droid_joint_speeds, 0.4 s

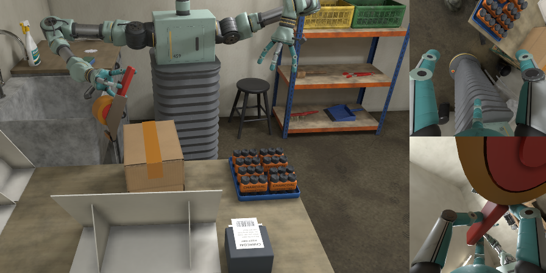R joints 64 105 -94 137 46 28 -106, 364 -293 1135, 73 68 -3, -62 65 -45, 72, tips 0 4 134, 36 30 146, -67 46 147. L joints 145 65 -124 114 -90 97 -17, 404 312 1194, 17 -24 -95, 83 -49 28, 142, tips 0 82 147, 71 -41 147, -71 -41 147. Torso joints 410. Base. Camera 1664 -220 1695, -83 16 -53, 19 98 0

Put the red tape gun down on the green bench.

[0.01, 0.05, -0.02, 0.05, 0.00, 0.02, -0.04, 0.60, 0.000, 0.000, 0.000, 0.000, 0.000, 0.000, 0.000, 0.000, 0.000, 0.06, 0.05, 0.00, 0.06, -0.02, 0.04, 0.01, 0.00, 0.000, 0.000, 0.000, 0.000, 0.000, 0.000, 0.000, 0.000, 0.000, 0.000, 0.185, -0.059, -0.329]
